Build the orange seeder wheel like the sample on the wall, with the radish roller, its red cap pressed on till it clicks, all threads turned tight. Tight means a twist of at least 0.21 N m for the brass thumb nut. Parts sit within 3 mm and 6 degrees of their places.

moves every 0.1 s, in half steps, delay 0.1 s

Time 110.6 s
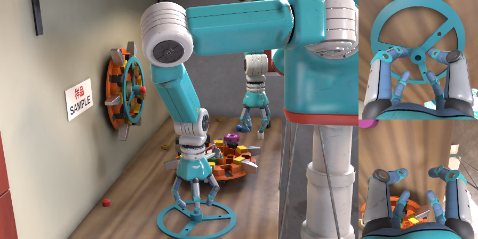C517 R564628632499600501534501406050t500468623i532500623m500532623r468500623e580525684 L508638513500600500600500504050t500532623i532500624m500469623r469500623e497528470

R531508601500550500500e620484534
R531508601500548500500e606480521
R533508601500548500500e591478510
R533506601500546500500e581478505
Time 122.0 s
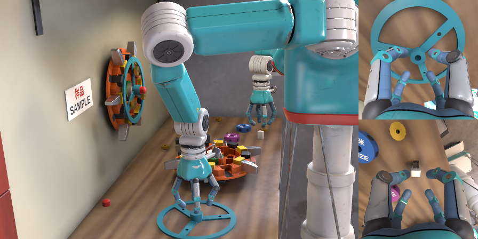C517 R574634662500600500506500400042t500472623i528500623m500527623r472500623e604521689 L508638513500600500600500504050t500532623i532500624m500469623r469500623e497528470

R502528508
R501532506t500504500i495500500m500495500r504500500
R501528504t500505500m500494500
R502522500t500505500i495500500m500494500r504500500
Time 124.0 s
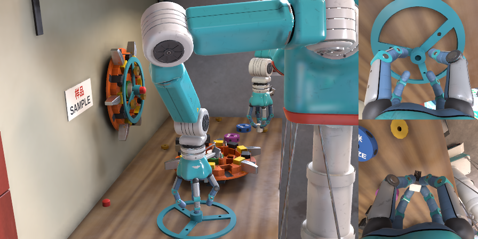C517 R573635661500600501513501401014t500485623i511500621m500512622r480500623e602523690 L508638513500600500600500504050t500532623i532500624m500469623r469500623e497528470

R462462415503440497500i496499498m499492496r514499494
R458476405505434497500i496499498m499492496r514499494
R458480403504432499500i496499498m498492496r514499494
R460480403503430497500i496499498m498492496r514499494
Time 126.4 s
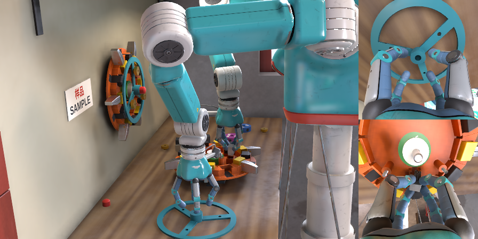C517 R536625580502599512583491556014t500485623i512500622m500512622r481500623e533528630 L508638513500600500600500504050t500532623i532500624m500469623r469500623e497528470

R499500502494480499500i497499498m497491495r516498492
R500500502496484499500i497499498m497491495r516498492
R500504500i497499498m497492495r516498492
R502508500t499509496i497499499m497492496r516498493
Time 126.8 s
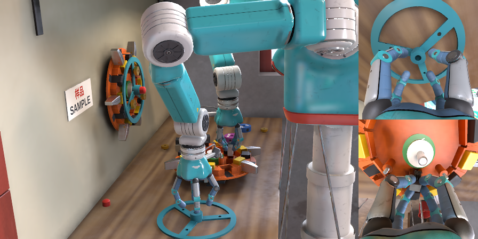C517 R536626581502600509576493565014t500485623i511500622m500512622r481500623e533528632 L508638513500600500600500504050t500532623i532500624m500469623r469500623e497528470

R501506496t499509496i497499499m497492496r516497492
R501504494499500502500t499509496i497499499m497492496r516497492
R502508500486500503500i497499499m497491496r516497493
R504512509479500505500i497499499m496492496r516497493
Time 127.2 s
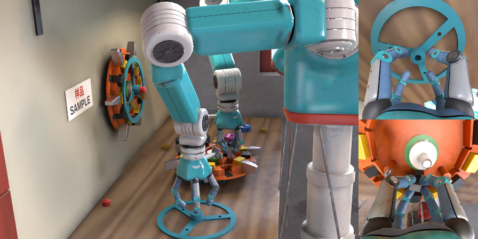C517 R535628580501600508575494565014t500485623i512500622m500512622r481500623e533529631 L508638513500600500600500504050t500532623i532500624m500469623r469500623e497528470

R506512509483500504500t499508496i497499499m496491496r515497493
Rt499510495i496499498m496489495r516497492
Rt499510494i496499497m496489494r518497490
Rt499508496i497499499m496492496r516497492
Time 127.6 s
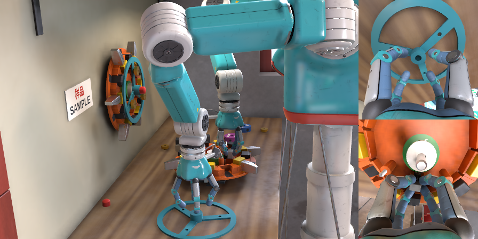C517 R536630581498600498575502566013t500485623i511500622m500512622r481500623e535531638 L508638513500600500600500504050t500532623i532500624m500469623r469500623e497529470

R502496500t499508496i498499499m496492496r514497494
Rt499508496i497499499m496492496r514497493
R502500500t499508496i497499499m496492496r516497492
R502506500496500501500t499509496i497499499m496492496r516497492
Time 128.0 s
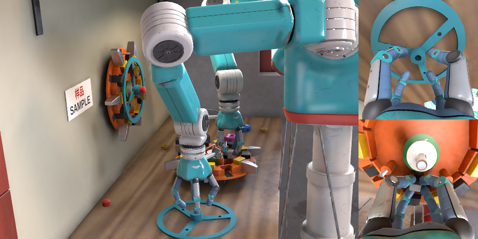C517 R536630581498600498575502566014t500485622i512500622m500512622r481500623e535531638 L508638513500600500600500504050t500532623i532500624m500469623r469500623e497528470

R502510501494500501500t500504498i499499499m498496498r508499496
Rt500500499i500500499m500499500r500500501
R502502500t500498500i502500500m500501500r499500500
Rt500497500i503500500m500503500r498500500
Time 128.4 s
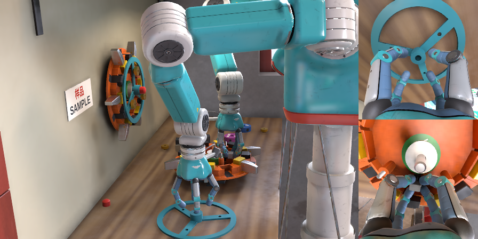C517 R536632581498600496575504566015t500484622i512500622m500513622r479500623e536533640 L508638513500600500600500504050t500532623i532500624m500469623r469500623e497528470

Rt500497500i504500500m500503500r498500499
Rm500503500
R502486500
R502470500i504500501m500503500r501500500
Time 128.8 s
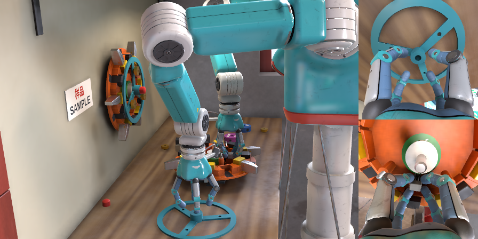C517 R536632581498600496575504566022t500481623i516500622m500516622r477500623e536533640 L508638513500600500600500504050t500532623i532500624m500469623r469500623e497528470

R497454513500508500500t500492500i512500501m500512500r492500500
R494440534500520498500t500488501i515500501m500515501r490500501
R489450563501534498500r492500501
R485478588501546498500r496500500
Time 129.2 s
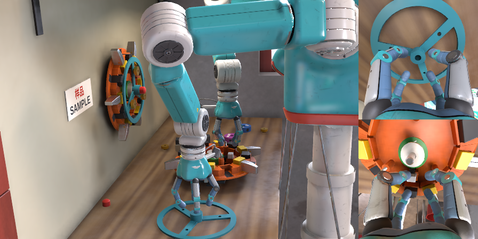C517 R535622586498600496582504558042t500472623i527500623m500527623r471500623e538526644 L508638513500600500600500504050t500532623i532500624m500469623r469500623e497528470

R482500603501554498500t500498500
R481508608501558496500
R479508608501558498500m500501500
R479508608501558498500
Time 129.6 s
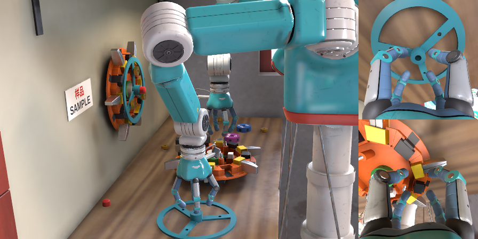C517 R530622612499600497599502515049t500468623i531500623m500531623r468500623e551522664 L508638513500600500600500504050t500532623i532500624m500469623r469500623e497528470

R481508608501558498500
R479506608504558499500e545494538
R479506606504556499500
R479506606502556500500
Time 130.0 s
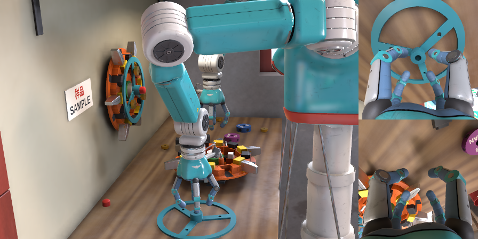C517 R525624635499600499596500472050t500468623i531500623m500532623r468500623e562521674 L508638513500600500600500504050t500532623i532500624m500469623r469500623e497528470

R483516599502554500500
R484530586502546500500
R488538561502532500500
R495538530502516500500
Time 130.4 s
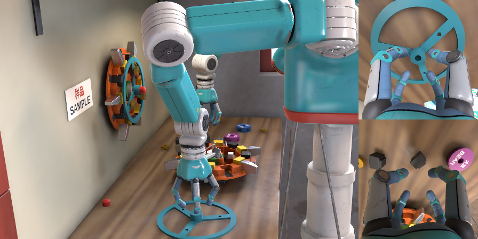C517 R522629653500600500582500443050t500468623i531500623m500532623r468500623e567524678 L508638513500600500600500504050t500532623i532500624m500469623r469500623e497528470

R500528508
hold
R501500498
R501498498500500500500
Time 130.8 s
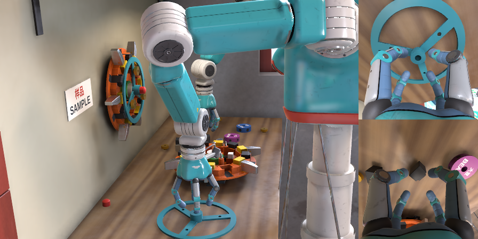C517 R522634655500600500580500440050t500468623i531500623m500532623r468500623e566528677 L508638513500600500600500504050t500532623i532500624m500469623r469500623e497528470

hold
hold
R503514503500502500500
R504530507500504500500t500504500i496500500m500496500r504500500e490518492
R501538506t500505500i495500500m500495500r505500500
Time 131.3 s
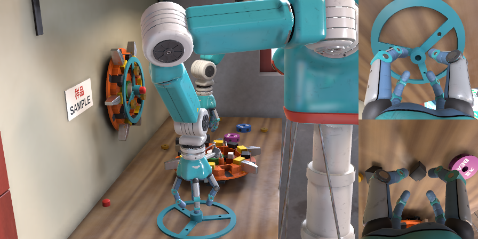C517 R522636655500600500579500439050t500468623i531500623m500532623r468500623e566529677 L508638513500600500600500504050t500532623i532500624m500469623r469500623e497528470

R500534502t500505500m500495500
R502520500t500505500i495500500m500495500r505500500
R502504500t500505500i495500500m500495500r505500500
Rt500505500i495500500m500495500r505500500
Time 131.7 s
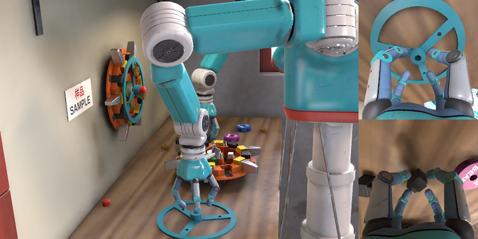C517 R522643656500600500579500438039t500474623i526500623m500526623r473500623e564534675 L508638513500600500600500504050t500532623i532500624m500469623r469500623e497528470

Rt500505500i495500500m500495500r505500500
Rt500505500i495500500m500495500r505500500
Rt500505500i495500500m500495500r505500500
Rt500501500i500500499m500495500r500500499
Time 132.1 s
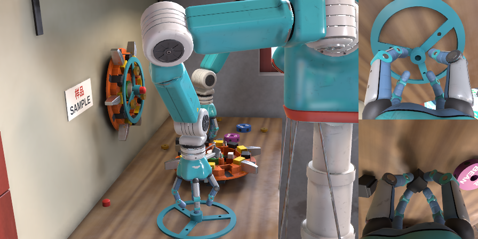C517 R522643656500600500579500438027t500480623i522500623m500521623r478500623e564534675 L508638513500600500600500504050t500532623i532500624m500469623r469500623e497528470

Rt500500499i500500499m500495500r500500499
Rt500504498i494500498m500496498r506500498
Rt500510496i487500495m500491495r513500495
Rt500514494i482500492m500486492r518500492
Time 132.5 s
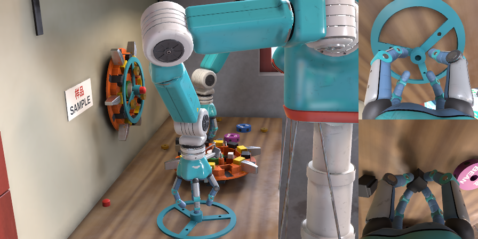C517 R522643656500600500579500438024t500480623i521500623m500518624r478500623e564534675 L508638513500600500600500504050t500532623i532500624m500469623r469500623e497528470

Ri482500492m500484492r518500492
R501494498
R501478498
R499460496500504502500
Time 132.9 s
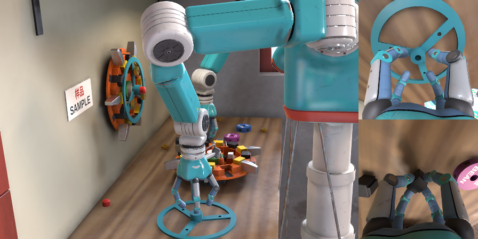C517 R522642656500600500579500438021t500482623i520500623m500517623r480500623e564533676 L508638513500600500600500504050t500532623i532500624m500469623r469500623e497528470

R496440476500514502500
R494428452500526502500
R491438422500538502500
R486458402503550503500e457480467
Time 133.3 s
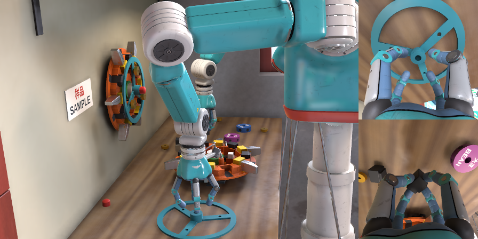C517 R521631651499600500572501430021t500482623i520500623m500517623r480500623e565526676 L508638513500600500600500504050t500532623i532500624m500469623r469500623e497528470

R486470392503556503500e443490454
R485474390501558504500
R485474390501558504500
R485472390501558504500
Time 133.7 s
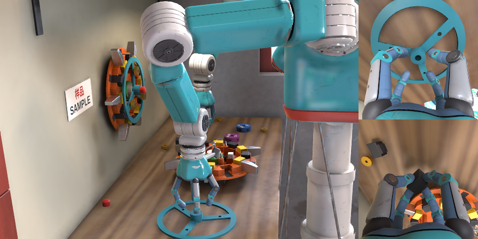C517 R517624629497600503540504408021t500482623i520500623m500517623r480500623e555524668 L508638513500600500600500504050t500532623i532500624m500469623r469500623e497528470

R485472390499558506500
R485472390499558506500e451506434
R484472393499558506500e449504426
R484472393499558506500e454502421
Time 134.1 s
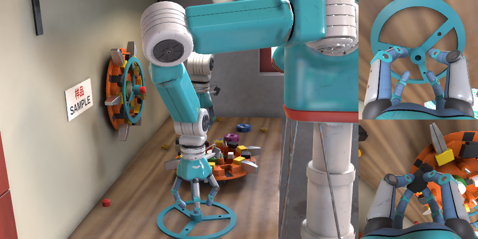C517 R514619605494600505498505400021t500482623i520500623m500517623r480500623e544525656 L508638513500600500600500504050t500532623i532500624m500469623r469500623e497528470

R486474392500558508500
R486476392498556509500
R485486397498554509500
R487500404498550507500
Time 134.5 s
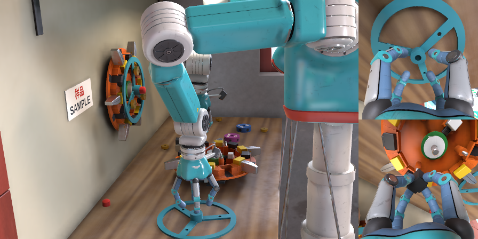C517 R510614582492599508457503410021t500482623i520500623m500517623r480500623e535526638 L508638513500600500600500504050t500532623i532500624m500469623r469500623e497528470

R491526428498538507500e484530428
R495546456499524504500
R499548480499512502500
R500538492
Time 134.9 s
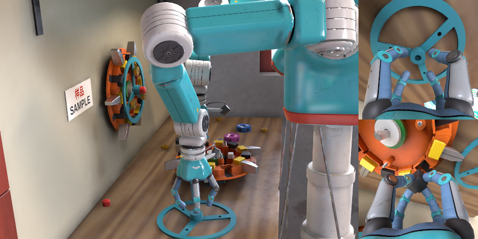C517 R508619566490599510433501426021t500482623i520500623m500517623r480500623e531533622 L508639513500600500600500504050t500532623i532500624m500469623r469500623e497529470

R502522500i483499492m500484492r517499492
Ri483499492r517499492
Ri483499492r517499492
Ri483499492r517499492
